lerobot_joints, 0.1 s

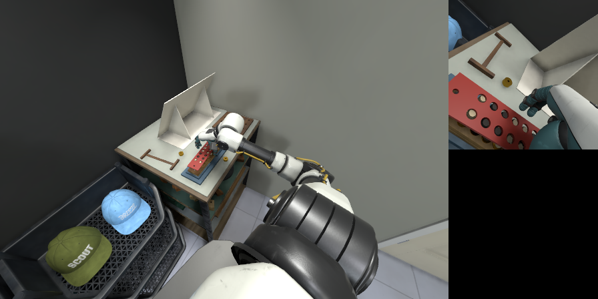R joints 0 54 120 46 -64 8, 466 -377 87, 12 -4 -99, 95 28 11, 72, tips 15 3 124, 24 91 126, 6 90 125, -10 40 66, -21 39 59. Torso joints 378. Base. Head -46 45. Camera 63 -73 603, 48 -50 -72, -72 -70 1
{"j1.pos": -0.2, "j2.pos": 54.0, "j3.pos": 120.4, "j4.pos": 46.4, "j5.pos": -64.0, "j6.pos": 8.3, "grip.pos": 76, "thumb_x.pos": 15.2, "thumb_y.pos": 3.0, "thumb_z.pos": 124.4, "index_x.pos": 24.1, "index_y.pos": 90.8, "index_z.pos": 125.6, "middle_x.pos": 6.0, "middle_y.pos": 90.2, "middle_z.pos": 125.4, "ring_x.pos": -10.0, "ring_y.pos": 40.4, "ring_z.pos": 65.9, "little_x.pos": -21.1, "little_y.pos": 38.7, "little_z.pos": 59.2, "t1.pos": 378.5, "forward.pos": 0.0, "left.pos": 0.0, "turn_left.pos": 0.0, "pan.pos": -45.8, "tilt.pos": 44.6}

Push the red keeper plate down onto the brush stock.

{"j1.pos": 1.2, "j2.pos": 53.5, "j3.pos": 119.5, "j4.pos": 48.5, "j5.pos": -65.7, "j6.pos": 7.0, "grip.pos": 76, "thumb_x.pos": 15.4, "thumb_y.pos": 2.3, "thumb_z.pos": 124.3, "index_x.pos": 24.1, "index_y.pos": 91.3, "index_z.pos": 125.8, "middle_x.pos": 5.4, "middle_y.pos": 90.0, "middle_z.pos": 125.3, "ring_x.pos": -10.0, "ring_y.pos": 40.4, "ring_z.pos": 66.1, "little_x.pos": -20.7, "little_y.pos": 38.8, "little_z.pos": 59.2, "t1.pos": 378.5, "forward.pos": 0.0, "left.pos": -0.1, "turn_left.pos": 0.0, "pan.pos": -45.8, "tilt.pos": 44.7}
